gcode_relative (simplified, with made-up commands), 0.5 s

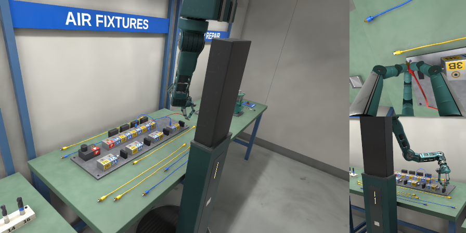R 245 -374 93, -19 -20 -96, 68 68 -28, 9, tips 0 -10 149, 12 7 151, -12 7 151. Base. Camera -463 875 730, 50 -76 -41, -80 -59 12

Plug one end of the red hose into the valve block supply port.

G91 G1 X0.9 Y2.8 Z-20.7 A0.1 B-0.1 C-0.1 S0.0
